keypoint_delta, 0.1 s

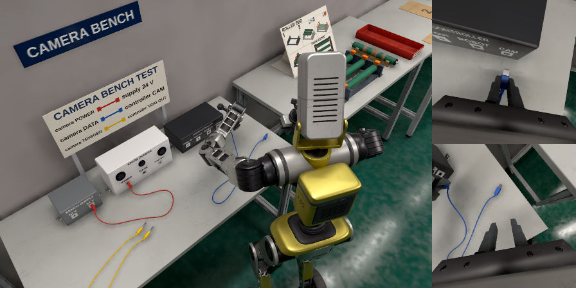R 278 1141 1166, -27 93 26, 94 20 29, 30. L 12 1223 1278, -24 91 33, 76 -3 64, 15. Base. Camera 1281, -3 72 69, 100 4 0

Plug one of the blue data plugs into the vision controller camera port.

R498503488527509510529496511 L488512514484499490507497508 B500500500
